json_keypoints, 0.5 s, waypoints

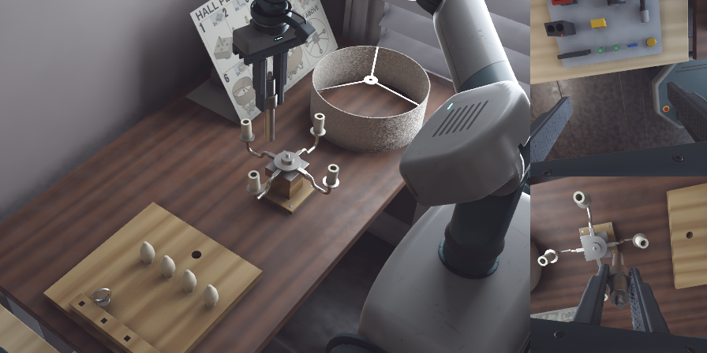R 548 -269 298, 0 0 -100, 33 94 0, 27. L 387 488 358, 0 0 -100, 0 -100 0, 128. Base. Camera -60 542 1127, 42 -56 -71, -79 -61 0
{"right": {"points": [547.7, -269.8, 417.9, 540.2, -291.5, 297.8, 555.8, -247.3, 298.0]}, "left": {"points": [387.6, 488.6, 478.4, 387.6, 414.3, 358.6, 387.3, 562.3, 358.2]}, "base": [0.0, 0.0, 0.000]}

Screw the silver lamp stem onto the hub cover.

{"right": {"points": [541.9, -327.5, 379.4, 545.9, -337.0, 259.4, 538.2, -318.1, 259.4]}, "left": {"points": [387.5, 488.1, 478.6, 387.5, 413.9, 358.7, 387.3, 561.9, 358.5]}}
